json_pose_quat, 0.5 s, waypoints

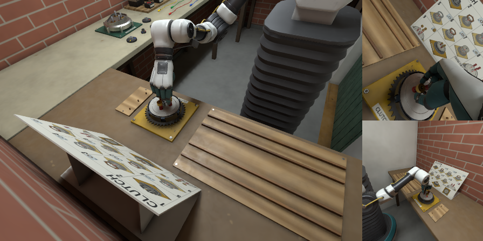R 517 -347 85, -1 -1 -100, 91 42 -2, 12, tips 15 27 125, 15 66 125, 7 43 74, -10 40 66, -21 39 59. Base. Camera 917 -18 558, -53 -38 -76, -52 85 -6
{"arm": {"position": [0.517, -0.347, 0.085], "rotation": [0.002, -0.540, -0.842, 0.008], "gripper": 0.012, "thumb": [0.015, 0.027, 0.125], "index": [0.015, 0.066, 0.125], "middle": [0.007, 0.043, 0.074], "ring": [-0.010, 0.040, 0.066], "little": [-0.021, 0.039, 0.059]}, "base": [0.000, 0.000, 0.000]}

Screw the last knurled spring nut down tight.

{"arm": {"position": [0.518, -0.346, 0.086], "rotation": [0.001, -0.178, -0.984, -0.002], "gripper": 0.013, "index": [0.015, 0.066, 0.126], "middle": [0.006, 0.044, 0.074], "ring": [-0.010, 0.040, 0.065]}}
